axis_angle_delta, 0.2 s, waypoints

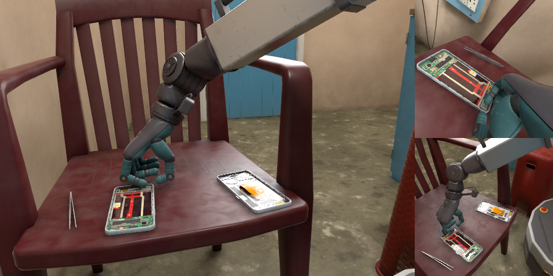R 659 132 437, -20 -3 -98, 65 74 -16, 3, tips 17 32 104, 19 62 102, 7 37 87, -8 32 78, -18 32 70. Camera 186 525 719, 61 -73 -29, -77 -63 -3

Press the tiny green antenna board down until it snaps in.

position: 0.0 0.0 -0.6; rotation: -0.81 0.49 0.32 0.2; gripper: 0.5; thumb: 0.0 0.0 0.0; index: -0.1 0.3 0.3; middle: 0.0 0.0 0.0; ring: 0.0 0.0 0.0; little: 0.0 0.0 0.1
